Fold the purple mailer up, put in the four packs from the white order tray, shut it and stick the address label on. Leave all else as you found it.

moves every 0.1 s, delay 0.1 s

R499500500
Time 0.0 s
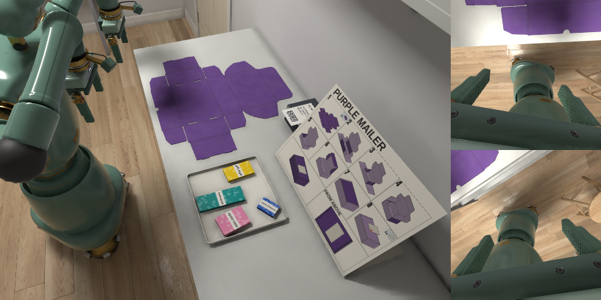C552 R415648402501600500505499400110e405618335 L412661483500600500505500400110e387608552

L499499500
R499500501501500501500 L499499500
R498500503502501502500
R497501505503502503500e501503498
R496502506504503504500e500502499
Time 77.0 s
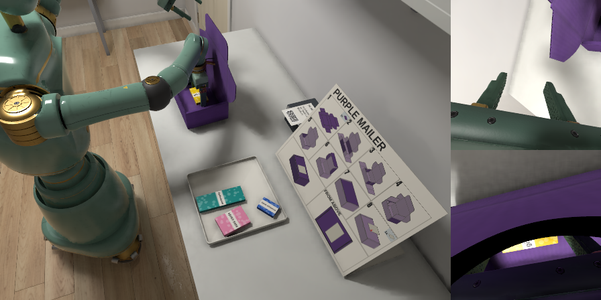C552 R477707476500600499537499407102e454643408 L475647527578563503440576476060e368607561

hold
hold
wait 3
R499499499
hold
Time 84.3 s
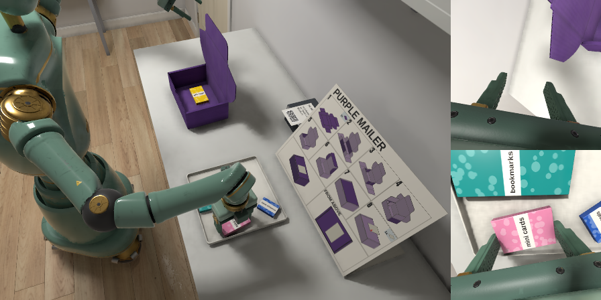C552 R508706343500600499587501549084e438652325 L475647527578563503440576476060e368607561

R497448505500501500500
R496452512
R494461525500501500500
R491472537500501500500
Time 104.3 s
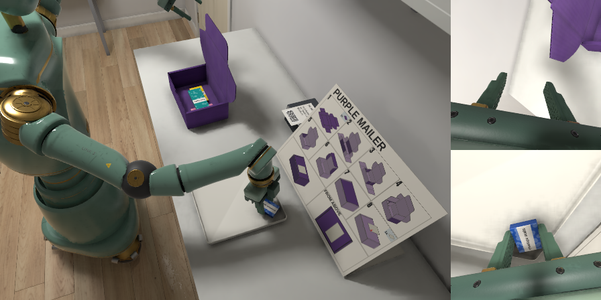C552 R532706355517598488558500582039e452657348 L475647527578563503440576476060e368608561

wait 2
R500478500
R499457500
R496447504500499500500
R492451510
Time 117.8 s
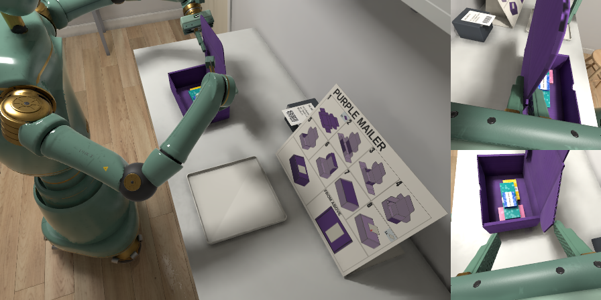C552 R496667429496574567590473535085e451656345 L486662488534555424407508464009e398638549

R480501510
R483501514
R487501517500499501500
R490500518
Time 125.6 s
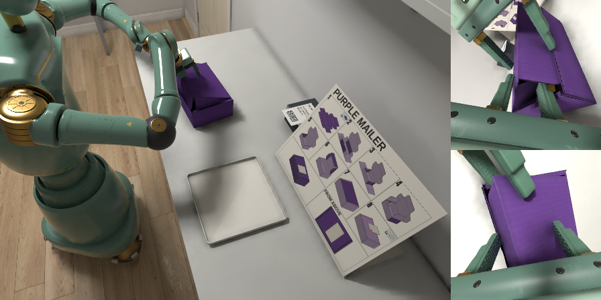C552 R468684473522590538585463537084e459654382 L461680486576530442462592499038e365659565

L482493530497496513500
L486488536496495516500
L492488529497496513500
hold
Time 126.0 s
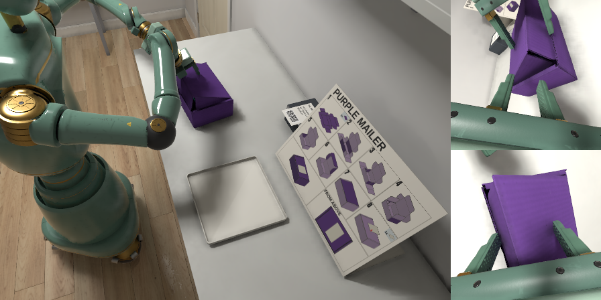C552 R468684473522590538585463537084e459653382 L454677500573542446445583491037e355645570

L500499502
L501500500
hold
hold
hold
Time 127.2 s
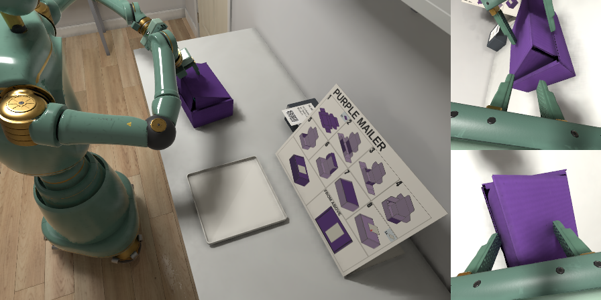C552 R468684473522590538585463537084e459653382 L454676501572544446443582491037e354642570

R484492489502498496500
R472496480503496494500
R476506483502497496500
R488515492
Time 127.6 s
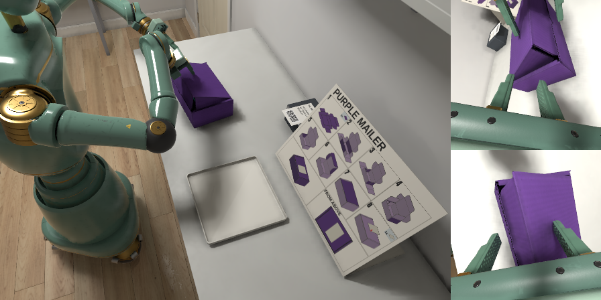C552 R464682470524589540583460538084e459653378 L454676501572544446443582491037e354642570

R495520497
R497521498
R498518499
R499514499
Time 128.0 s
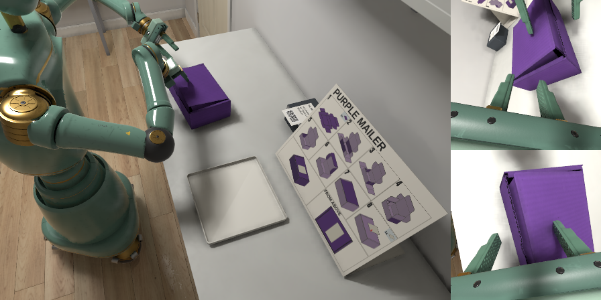C552 R458689467526587541581457539084e458658375 L454676501572544446443582491037e354642570

R499511500
R500508500
R499505500
hold
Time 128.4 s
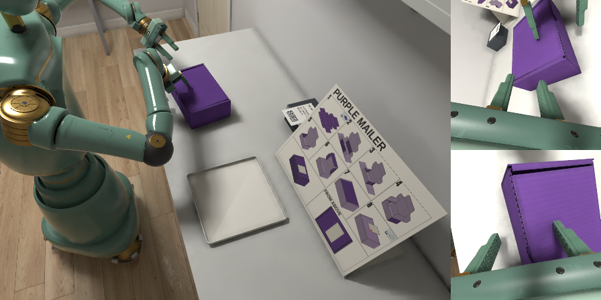C552 R458693466526587541581457539085e457661374 L454676501572544446443582491037e354642570

R500505499499500501500
hold
hold
R499493500
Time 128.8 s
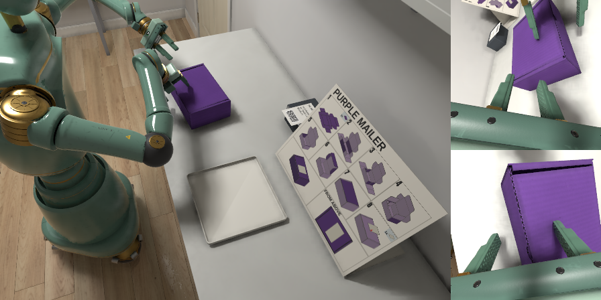C552 R458693466527587542581456539085e457661374 L453676501572544446443582491037e354642570

R499481500
R499472500
R499472499
R499482500
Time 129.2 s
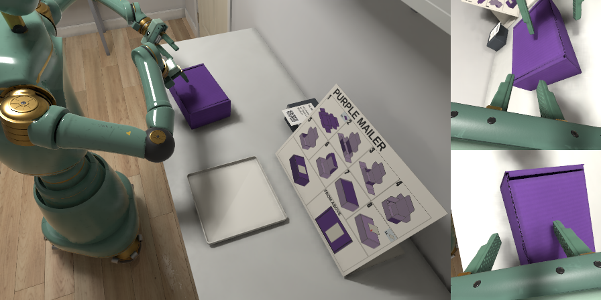C552 R458687466526587541581457539084e458656375 L454676501572544446443582491037e354642570

hold
hold
hold
R510489487e500498487 L505499497498498504463
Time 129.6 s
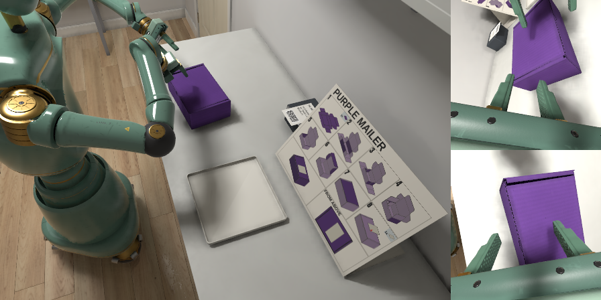C552 R458682466526588541582458539084e459652376 L454676501572544446443582491037e354642570

R521479473500500499500 L510499495497496509500
R529478465502501494500 L512499493497496511500
R532482465505501489460 L511499494498496511500
R535487468506502486460 L511499494498496510500
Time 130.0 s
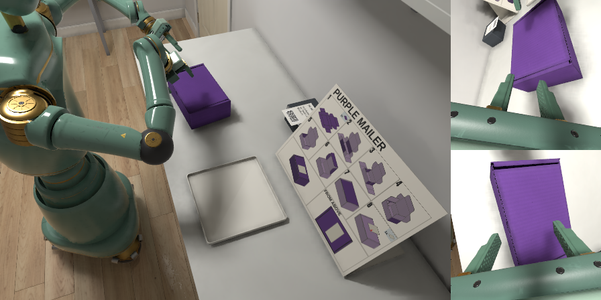C552 R466676457529586542580454538084e458650366 L457676499569549447435575485037e359641569

R540492471505503485460 L512499494497496510500
R544497476505503485484 L511500494497496511500
R546501479506502485500 L511499495497496511500
R547504482506502485500 L511499495498496510500
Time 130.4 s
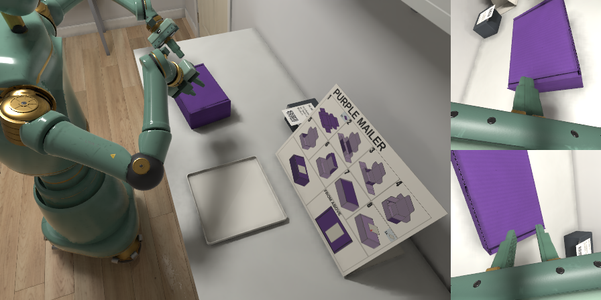C552 R483672445547574547570436532030e454654351 L462676497563558449425563479000e368639567

R549505485506503485500 L512499494498495510500
R549506487506503485500 L512500494497495510500
R549507487506503485500 L511499495497496510500
R549508487506503485500 L511499495497496511500
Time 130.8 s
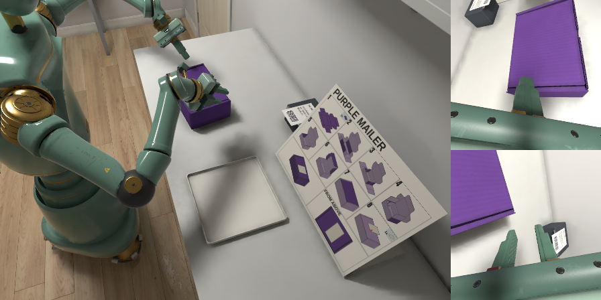C552 R504674439563559551555420524030e448662344 L467676494557565450418550471000e376636564

R548508487506502485500 L511499494497496511500
R548507488506502485500 L511499494498496510500
R549508488506503485500 L511499494498496510500
R548509488507503485500 L511499494497496510500
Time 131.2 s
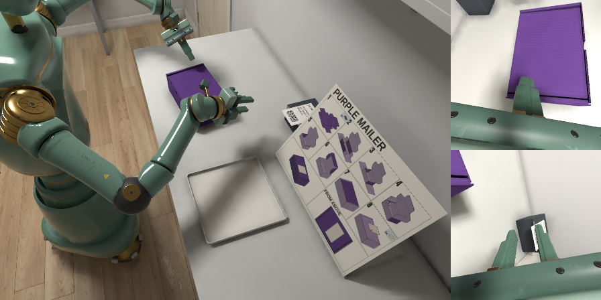C552 R525678433575540553537409516030e446667343 L472676492549572450413535464000e384634559

R546513488507503486500 L512499494497496510500
R539521490505502488500 L512499495497496511500
R528528492504502491500 L510499495498496510500
R514521496502501495500 L506499496499497506500e509494491
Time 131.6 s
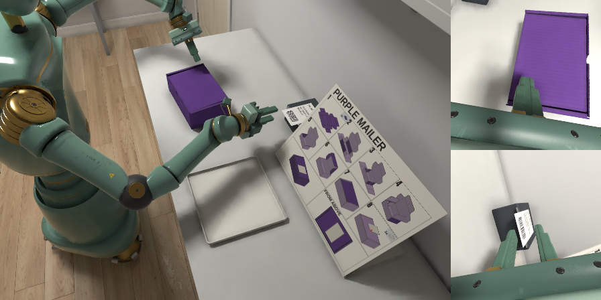C552 R544684428582520553519402507030e445674350 L478676490540577450411519458000e392632553

Le504496496
hold
L499500501
R500500501
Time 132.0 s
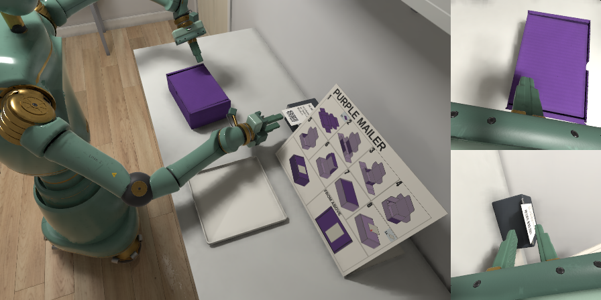C552 R548689427583516553515401506030e445678354 L479676489537578450411513455000e395631551

hold
hold
hold
R500499500 L499500501
hold
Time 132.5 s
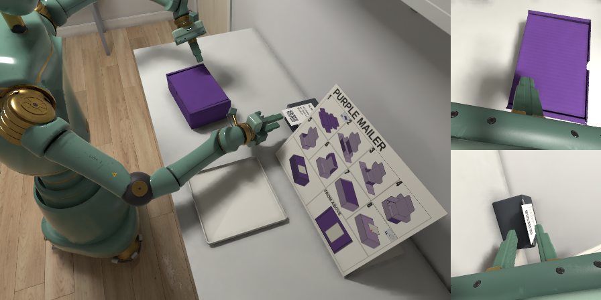C552 R548689428583516553515401506030e445678354 L479676489537578450412513455000e395631551

L499499500
hold
R507500502
R520501507
R524501509
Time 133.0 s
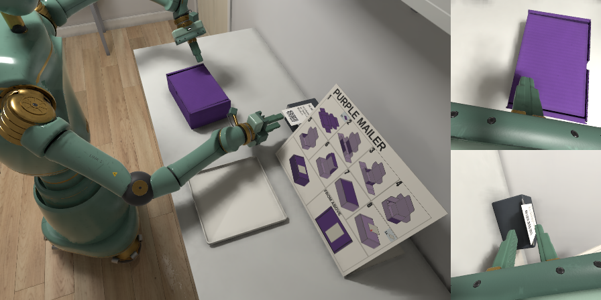C552 R549689428583515553515401506030e445677355 L479676489537578450412514455000e395631551

R518500507
R509499503
hold
hold
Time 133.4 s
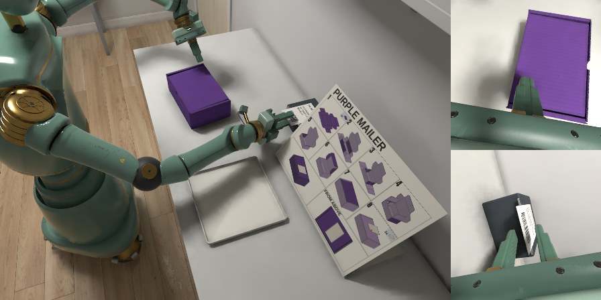C552 R557690431583515553515401506030e450672363 L479676489537578450412514455000e395631551

hold
R500500500500500500470
hold
R499499500
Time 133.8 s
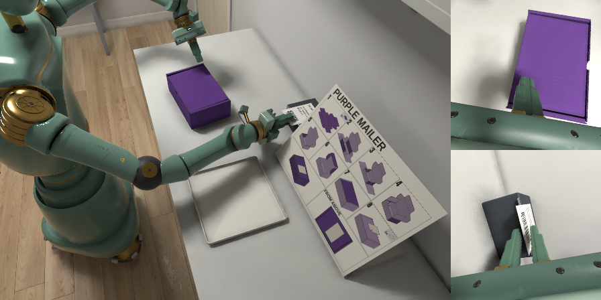C552 R557690431583516553515401506003e451672363 L479676489537578450412514455000e395631551

R499502500
hold
hold
R497496499
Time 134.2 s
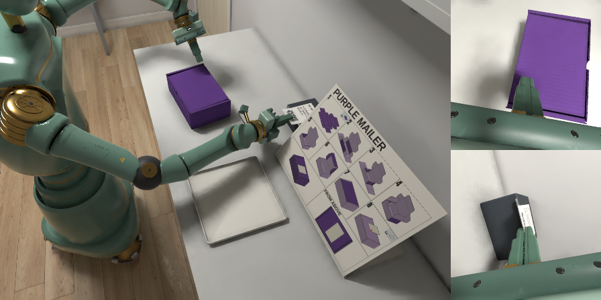C552 R557689431583515553514401506000e451672363 L479676489537578450412514455000e395631551

R494489499
R486474501501499501500
R477464503
R467471509500498500500
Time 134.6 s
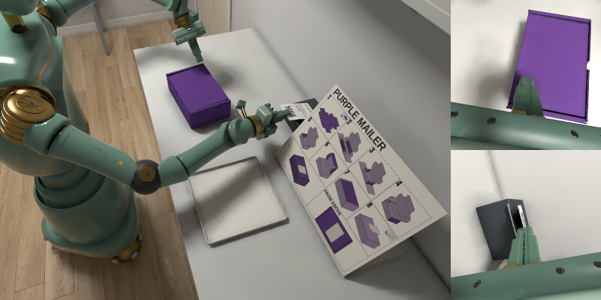C552 R554682431583515554515401505000e450671359 L479676489537578450411514455000e395631551

R458483513
R454489515500498500500
R453490515500497500500
R452493516
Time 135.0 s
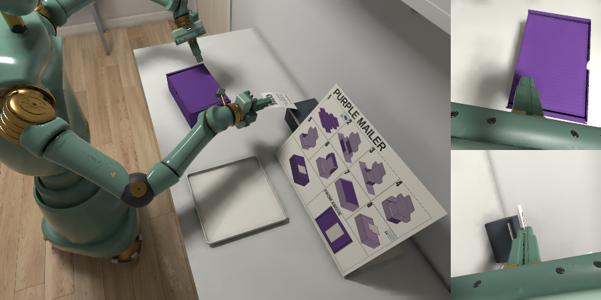C552 R536675436582516556515401506000e446674351 L479676489537578450411513455000e395631551

R451496516500498500500
R451498517500498500500
R452499516500498499500
R452500516500498500500
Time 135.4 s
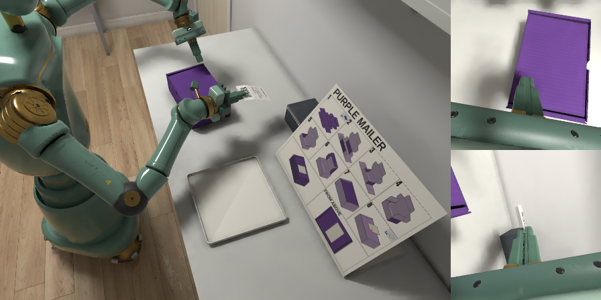C552 R515673443580516558515401507000e440681348 L479676489537578450411513455000e395631551

R451500516500498500500
R451500517500498500500
R452500517500498500500
R452500517500498500500
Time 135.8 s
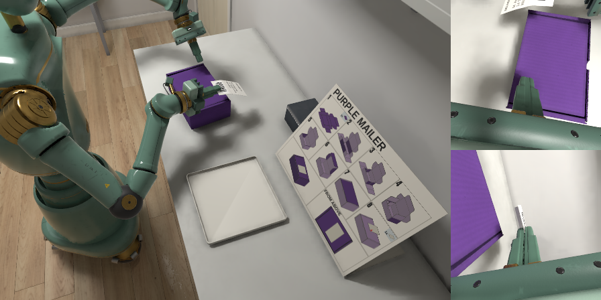C552 R495673450578516560514401507000e435688350 L479676489537578450411513455000e395631551

R452500516500498500500
R452500516500498500500
R455500515500498500500
R471500510
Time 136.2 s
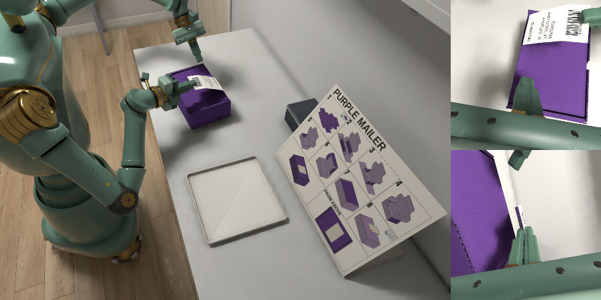C552 R474673456576516563514401507000e429696356 L479676489537578450411513455000e395631551

hold
hold
hold
R504506502 L507500484
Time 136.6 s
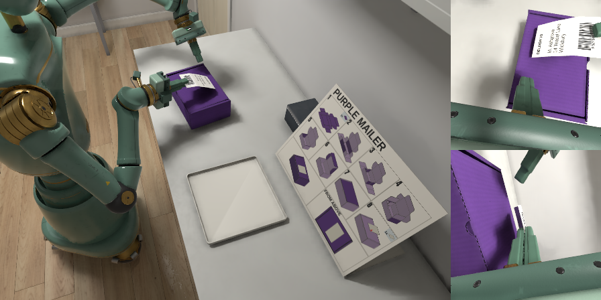C552 R469673458576516563514401507000e426699360 L479676489537578450411513455000e395631551

R508513504 L515502469
R505518501 L520504461
R497518498 L519505463e524499472
R493517497 L516512466e521503473
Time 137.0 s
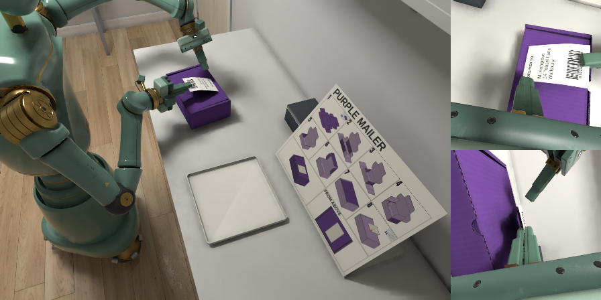C552 R471679459576516563514401507000e425700359 L486677477537578450411513456000e402631544

R494516498 L514519471e517509476
R497510499 L509519483e509510486
L503515494
L499510500
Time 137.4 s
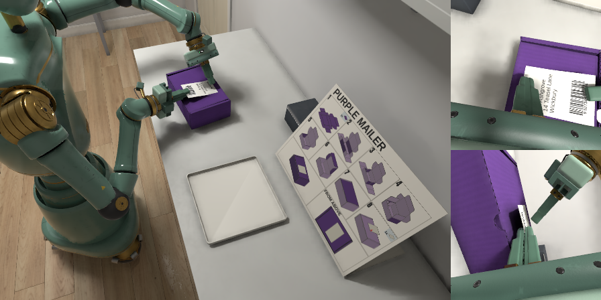C552 R469684458576516563514401507000e421701356 L491683467537578450411513456000e410634534

L499507500
hold
L499504500500500500500
hold
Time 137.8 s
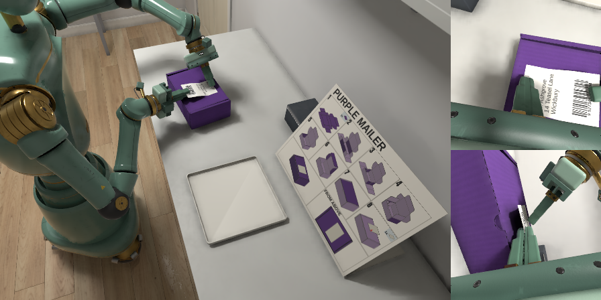C552 R469684458576516563514401508000e422701356 L491686467537578450412514455000e410635534

hold
R499498499501500500514
R500496499501500500512
R500497500500500500500
